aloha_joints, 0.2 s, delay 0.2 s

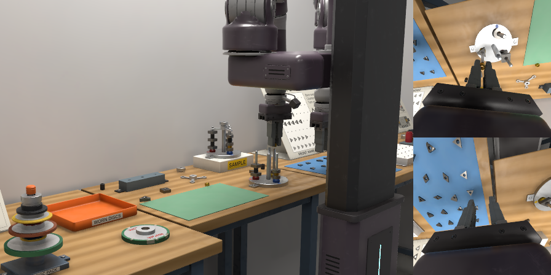R joints 50 39 59 96 0 -14 -50, 203 -361 90, 0 0 -100, 0 100 0, 32. L joints -61 60 18 84 0 18 41, 264 -178 126, 0 0 -100, 34 94 0, 12. Torso joints 947. Base. Camera -811 1201 446, 70 -70 -17, -71 -71 0
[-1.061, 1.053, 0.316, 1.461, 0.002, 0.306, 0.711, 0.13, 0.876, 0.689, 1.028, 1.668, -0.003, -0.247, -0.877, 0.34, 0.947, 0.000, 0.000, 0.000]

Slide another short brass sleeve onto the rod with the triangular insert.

[-1.061, 1.089, 0.320, 1.435, 0.002, 0.290, 0.710, 0.00, 0.876, 0.689, 1.028, 1.668, -0.003, -0.247, -0.877, 0.34, 0.947, 0.000, 0.000, 0.000]
